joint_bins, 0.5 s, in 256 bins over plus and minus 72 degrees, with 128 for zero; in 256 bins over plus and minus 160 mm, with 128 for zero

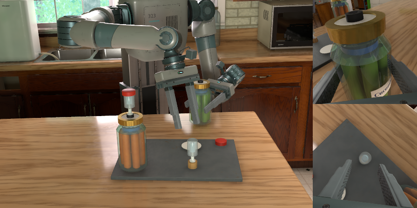R joints 94 40 -95 87 -102 72 46, 768 -264 1066, 35 2 -94, 6 -100 0, 55. L joints 5 6 -14 126 -117 76 -41, 480 -46 986, 27 -91 -30, -96 -28 0, 89. Torso joints 790. Base. Camera 1696 -822 1514, -85 42 -34, 45 89 -4

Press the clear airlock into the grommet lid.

122 125 127 122 124 123 127 110 128 128 128 128 128 128 128 157 128 128 128 128
